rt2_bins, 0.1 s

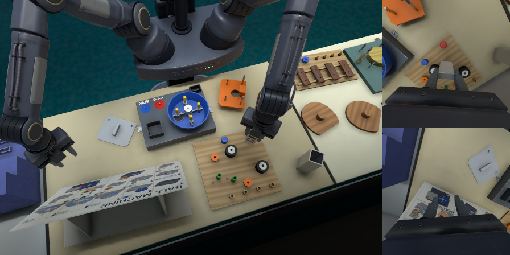R 455 -502 183, 0 0 -100, -49 87 0, 41. L 527 108 135, 1 0 -100, 72 70 0, 36. Base. Camera 781 -185 913, -40 11 -91, 27 96 0

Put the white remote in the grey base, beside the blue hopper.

0 128 128 128 128 128 128 161 116 122 133 128 128 102 254 128 128 128
